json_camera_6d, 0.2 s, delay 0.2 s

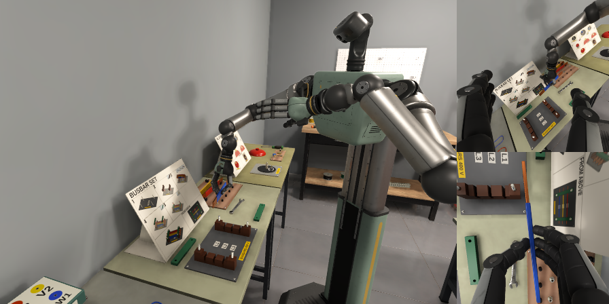R -40 189 1281, -18 98 6, -96 -19 22, 2, tips 0 -12 144, 23 8 146, 0 8 146, -23 8 147. L 158 -118 915, -66 15 74, 75 25 61, 126, tips 0 76 145, 23 -74 147, 0 -74 147, -23 -74 147. Base. Camera 1548, 1 -95 -31
{"right": {"position": [-0.040, 0.189, 1.281], "rotation": [-0.222, 0.015, -0.975, -0.957, -0.193, 0.215], "gripper": 0.002, "thumb": [0.000, -0.012, 0.144], "index": [0.023, 0.008, 0.146], "middle": [0.000, 0.008, 0.146], "ring": [-0.023, 0.008, 0.147]}, "left": {"position": [0.158, -0.118, 0.915], "rotation": [0.094, -0.957, 0.274, 0.750, 0.249, 0.613], "gripper": 0.126, "thumb": [0.000, 0.076, 0.145], "index": [0.023, -0.074, 0.147], "middle": [0.000, -0.074, 0.147], "ring": [-0.023, -0.074, 0.147]}, "base": [0.000, 0.000, 0.000]}

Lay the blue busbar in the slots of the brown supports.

{"right": {"position": [-0.020, 0.220, 1.185], "rotation": [-0.243, 0.015, -0.970, -0.951, -0.200, 0.236], "gripper": 0.000, "thumb": [0.000, 0.008, 0.134], "index": [0.023, -0.002, 0.141], "middle": [0.000, -0.002, 0.142], "ring": [-0.023, -0.002, 0.142]}, "left": {"position": [0.158, -0.117, 0.915], "rotation": [0.095, -0.957, 0.273, 0.749, 0.249, 0.614], "gripper": 0.126, "thumb": [0.000, 0.076, 0.145], "index": [0.023, -0.074, 0.147], "middle": [0.000, -0.074, 0.147], "ring": [-0.023, -0.074, 0.147]}, "base": [0.000, 0.000, 0.000]}
